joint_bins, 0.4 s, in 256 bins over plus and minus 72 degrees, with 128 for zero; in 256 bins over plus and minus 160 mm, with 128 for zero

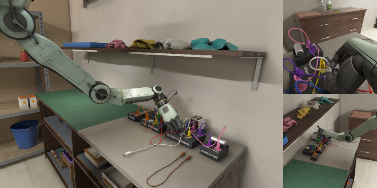R joints 13 40 51 128 88 -44, 708 -340 63, 39 -46 -80, -72 -69 4, 0, tips 22 42 129, 25 68 131, 8 54 76, -14 52 67. Torso joints 614. Base. Camera -25 -810 468, 65 72 -25, 75 -66 3

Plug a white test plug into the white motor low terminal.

128 128 126 128 127 129 0 128 128 128 128 128 128 128 128 128 128 128 128 128 128 128 128
